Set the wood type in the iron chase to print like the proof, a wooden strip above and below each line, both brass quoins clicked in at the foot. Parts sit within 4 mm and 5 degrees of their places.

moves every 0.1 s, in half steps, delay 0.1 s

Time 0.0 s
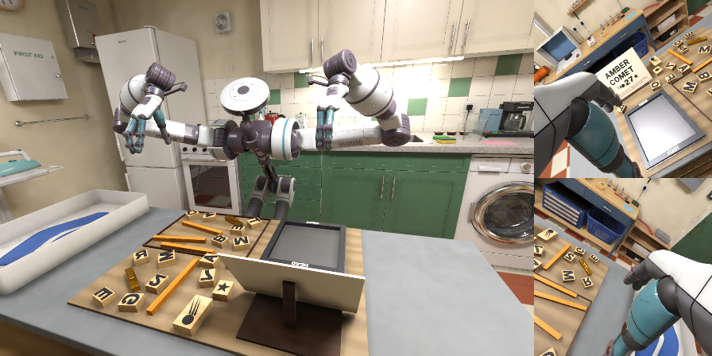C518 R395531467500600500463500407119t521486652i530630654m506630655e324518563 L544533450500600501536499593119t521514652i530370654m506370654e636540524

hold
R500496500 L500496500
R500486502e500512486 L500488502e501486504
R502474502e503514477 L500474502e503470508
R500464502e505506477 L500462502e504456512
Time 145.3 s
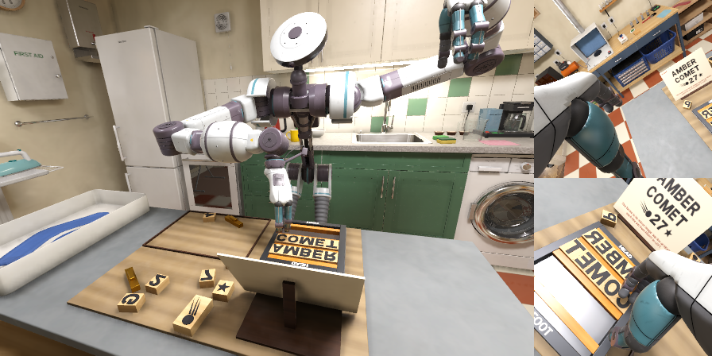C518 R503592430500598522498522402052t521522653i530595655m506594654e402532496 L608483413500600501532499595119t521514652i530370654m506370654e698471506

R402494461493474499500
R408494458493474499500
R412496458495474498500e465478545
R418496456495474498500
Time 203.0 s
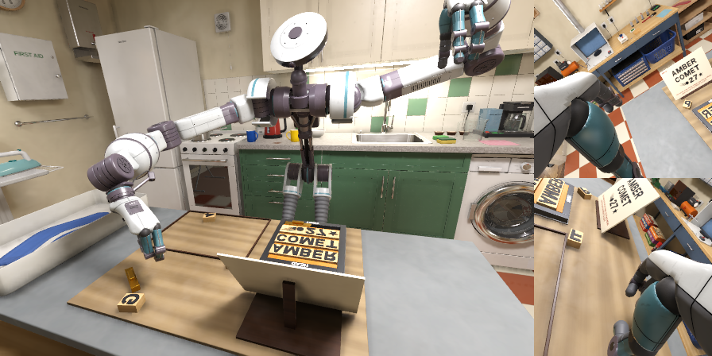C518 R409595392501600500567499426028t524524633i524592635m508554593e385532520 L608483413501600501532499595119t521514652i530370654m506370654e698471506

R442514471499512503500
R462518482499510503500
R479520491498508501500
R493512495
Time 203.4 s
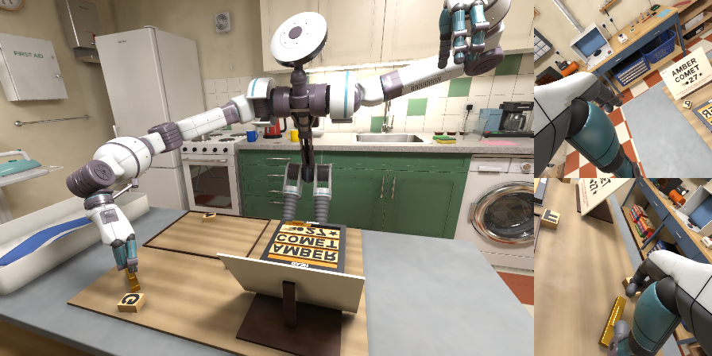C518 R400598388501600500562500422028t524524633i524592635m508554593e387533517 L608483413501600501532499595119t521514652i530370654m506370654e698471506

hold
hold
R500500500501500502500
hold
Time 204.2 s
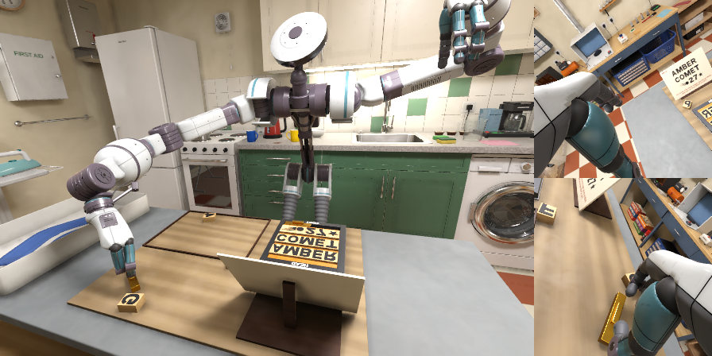C518 R399601387500600500561500421028t524524633i524592635m508554593e387535517 L608483413500600501532499595119t521514652i530370654m506370654e698471506

R500526500t500502500i500498500
R500520500t500505500i501495500
R500512500t500508500i501492500
Rt500510500i501490500
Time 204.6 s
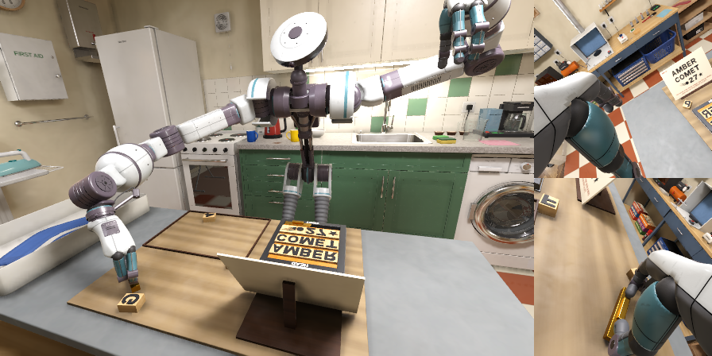C518 R399606387500600500562500421023t524528633i525588635m508554593e389537516 L608483413500600501532499595119t521514652i530370654m506370654e698471506

R500502500t500499499i500499499
Rt501507497i501492496m500500498
Rt502516494i503484492m500499496
Rt503521492i504480491
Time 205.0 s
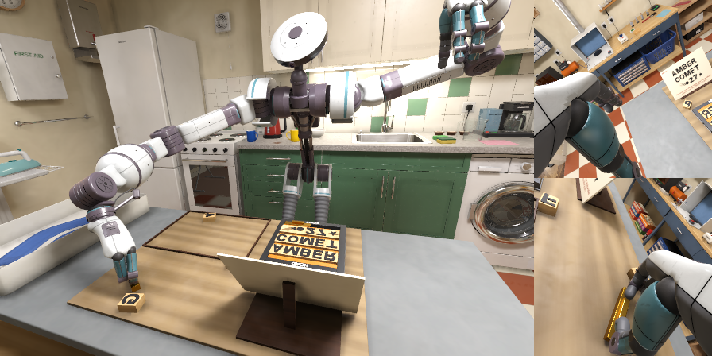C518 R399606387500600500562500421019t524530633i525585634m508554591e389538516 L608483413500600501532499595119t521514652i530370654m506370654e698471506

Rt502521492m500500496
R500500500t502524491i504477490m500500496
R500494500m500500496
R500484500m500500496e494486501
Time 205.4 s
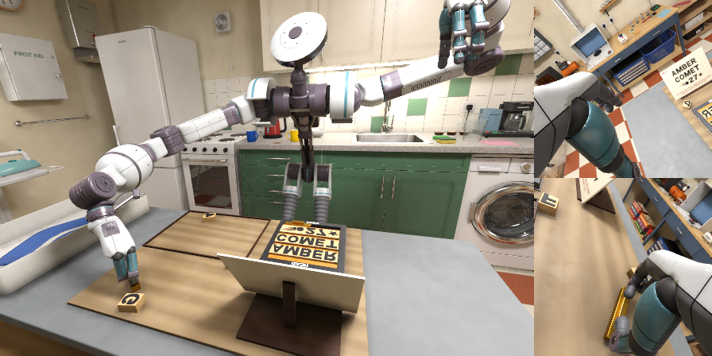C518 R399606387500600500562500421018t524531633i526585635m508554586e389538516 L608483413500600501532499595119t521514652i530370654m506370654e698471506

R500466500
R500452500m500500496
R509460504500498500500
R520476507498494501500m500501497
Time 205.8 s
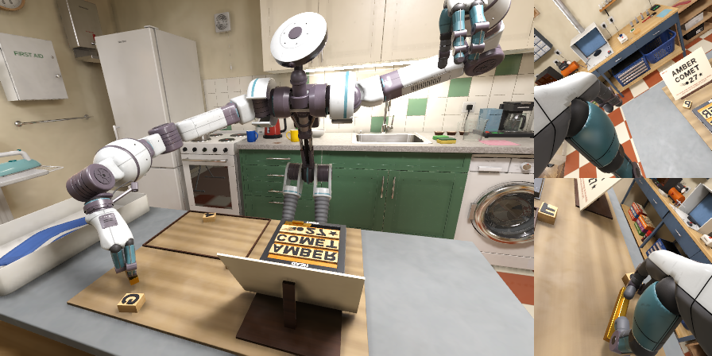C518 R400598387500600500562500422018t524531634i526585636m508554581e387534517 L608483413500600501532499595119t521514652i530370654m506370654e698471506

R541488516498492501500
R563492522498490501500
R584494531497488504500e486494524
R596494536497488504500e486492524
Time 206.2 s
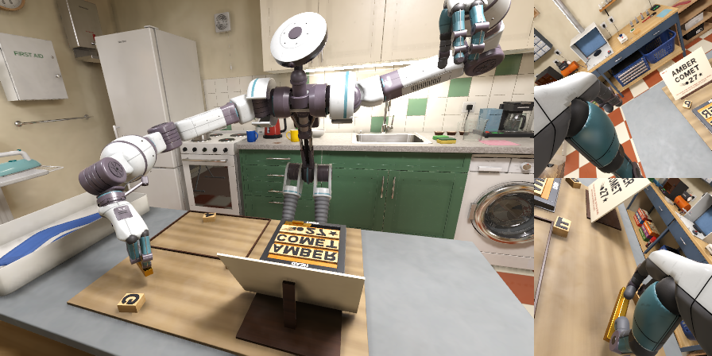C518 R409597391498600498566500425019t524531634i526585636m508555579e385534519 L608483412500600501532499595119t521514652i530370654m506370654e698471506

R601492537498490501500e488494520
R601494537498490501500e492500514
R600496535498488501500e496502509
R601496537498488501500e498500505
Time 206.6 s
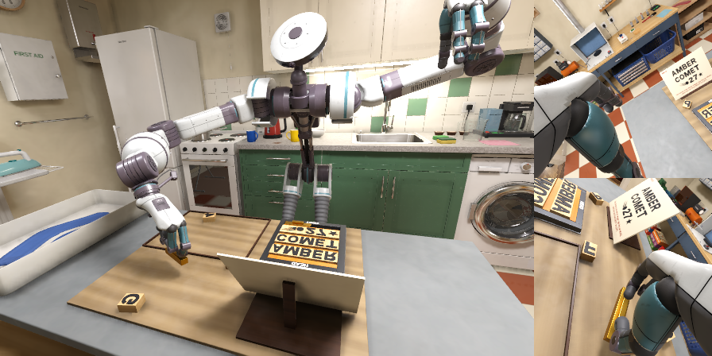C518 R433596399496600496573500431019t524531634i526585636m508555579e383533524 L608483413500600501532499595119t521514652i530370654m506370654e698471506

R601496537498488501500e500498500
R601496537498488501500e501500497
R603498536498490501500e503504494
R601496537497490502500e508504489
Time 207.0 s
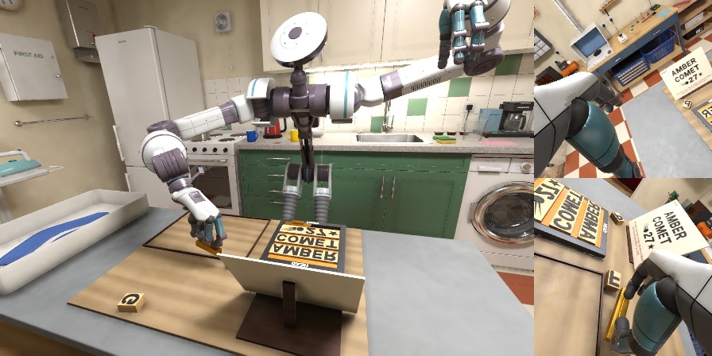C518 R451595406495600494578500437019t524531634i526585636m508555579e383532524 L608483413501600501532499595119t521514652i530370654m506370654e698471506

R601498537497488502500e510506485
R601498537498488501500e512506480
R601500537498488501500e514508476
R601498537498490501500t503524489m500501499e517510472
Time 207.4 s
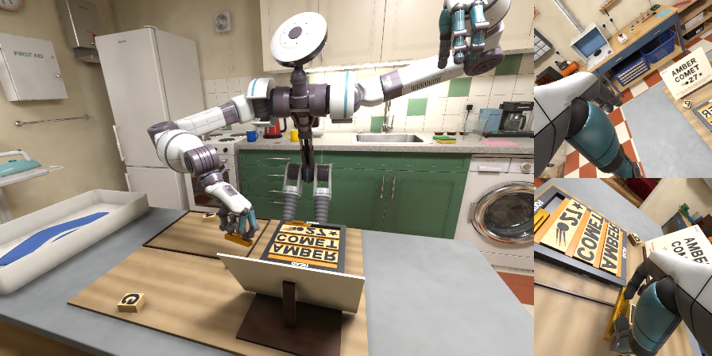C518 R472595413493599491582501443019t524531634i526585636m508555579e385533521 L608483413501600501532499595119t521514652i530370654m506370654e698471506

R601498537497490502500e520510470
R601500537497488502500e523512467
R601500537497488499500e528514464
R599502538497488499500e530516460
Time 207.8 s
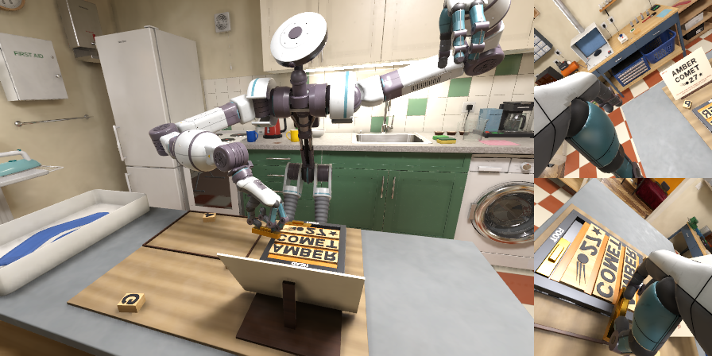C518 R496595422493599488587501451019t525531634i526585636m508556578e390536512 L608483413501600501532499595119t521514652i530370654m506370654e698471506

R598500536497488502500e534516458
R601502537497488502500e540518452
R603502536497490499500e544518452
R601504537497490499500
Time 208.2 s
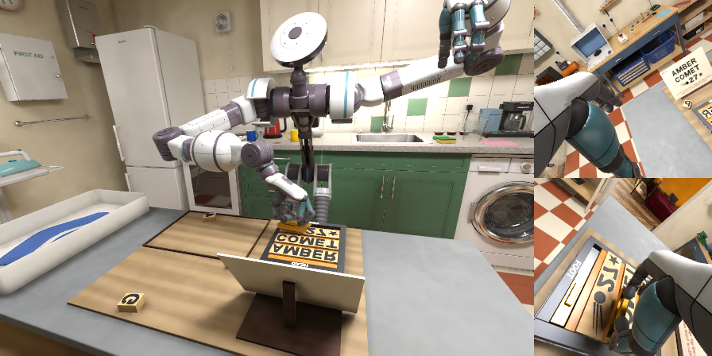C518 R514596428492599485590501457019t525531634i526585636m508556578e396539505 L608483413501600501532499595119t521514652i530370654m506370654e698471506

R598500536497488502500
R593502535497488502500
R578504529496490500500
R561506523496490500500
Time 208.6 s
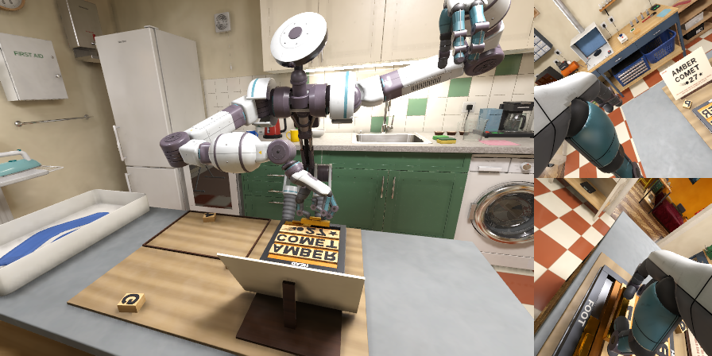C518 R534596435493598482593501464019t525531634i526585636m508556578e407543495 L608483413501600501532499595119t521514652i530370654m506370654e698471506

R538506515497492499500
R521506509498494501500
hold
R503502501500498500500
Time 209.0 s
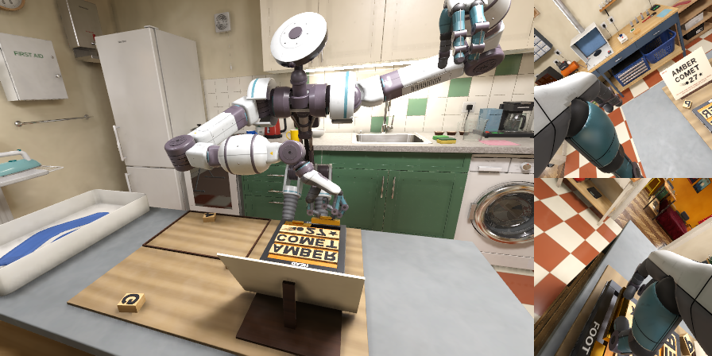C518 R542598438493598480595501469019t525531634i526585636m508556578e412546491 L608483413501600501532499595119t521514652i530370654m506370654e698471506

hold
hold
R499508498500502500500
R498516497
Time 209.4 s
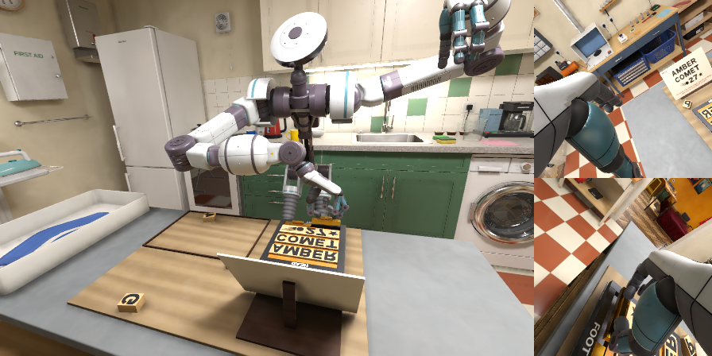C518 R542598438493598480595501469019t525531634i526585636m508556578e413546491 L608483413500600501532499595119t521514652i530370654m506370654e698471506

R499518498
R500514500
R502510503
hold
